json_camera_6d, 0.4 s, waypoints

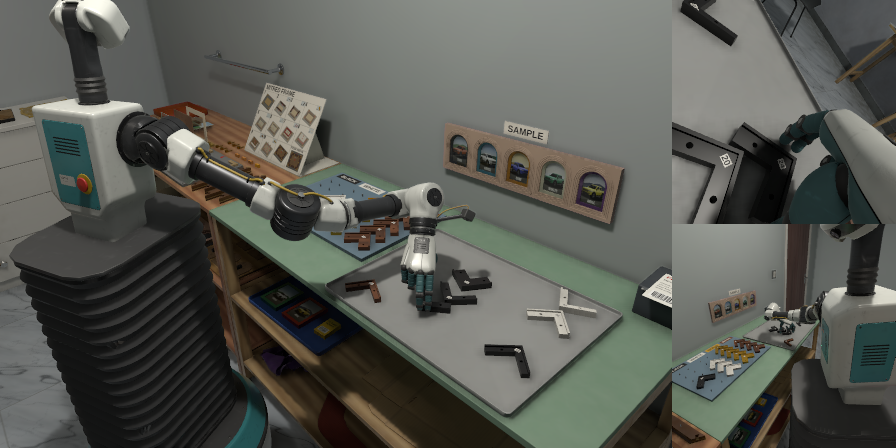R 210 163 1202, 5 89 45, -23 45 -86, 83, tips 15 -2 124, 24 96 125, 6 96 125, -10 40 66, -21 39 60. Base. Camera 754, -6 -88 -47
{"arm": {"position": [0.210, 0.163, 1.202], "rotation": [0.971, 0.059, -0.231, -0.232, 0.448, -0.863], "gripper": 0.083, "thumb": [0.015, -0.002, 0.124], "index": [0.024, 0.096, 0.125], "middle": [0.006, 0.096, 0.125], "ring": [-0.010, 0.040, 0.066], "little": [-0.021, 0.039, 0.060]}, "base": [0.000, 0.000, 0.000]}

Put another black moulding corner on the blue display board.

{"arm": {"position": [0.210, 0.169, 1.205], "rotation": [0.974, 0.053, -0.219, -0.218, 0.453, -0.864], "gripper": 0.058, "thumb": [0.015, 0.007, 0.124], "index": [0.024, 0.087, 0.125], "middle": [0.006, 0.087, 0.125], "ring": [-0.010, 0.040, 0.065], "little": [-0.021, 0.039, 0.059]}, "base": [0.000, 0.000, 0.000]}
